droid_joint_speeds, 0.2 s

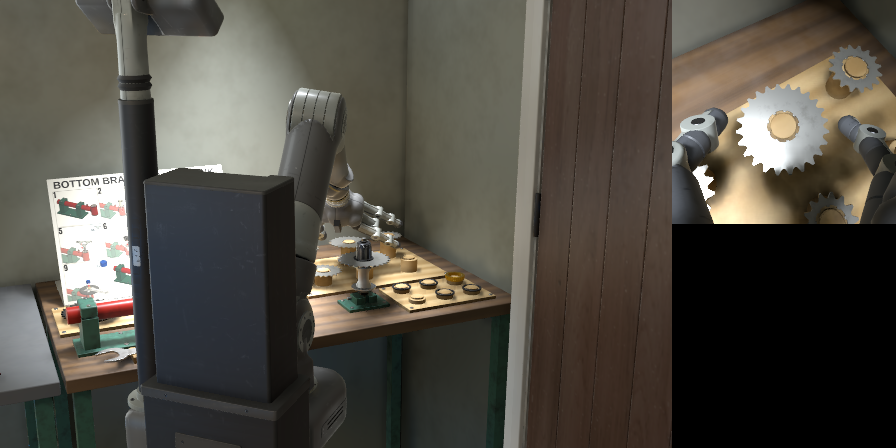R joints -1 30 16 93 -39 18 115, 814 156 80, 69 12 -72, 19 -98 2, 113, tips 0 -69 176, 30 125 157, 0 67 178, -30 124 157. Torso joints 561. Base. Camera -1137 -600 683, 89 36 -26, 37 -93 -1

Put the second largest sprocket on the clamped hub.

[-0.07, 0.04, -0.10, 0.06, 0.00, -0.14, 0.11, 0.26, 0.000, 0.000, 0.000, 0.000, 0.000, 0.000, 0.000, 0.000, 0.000, 0.000, 0.000, 0.000, 0.000, 0.000, 0.000, 0.00]
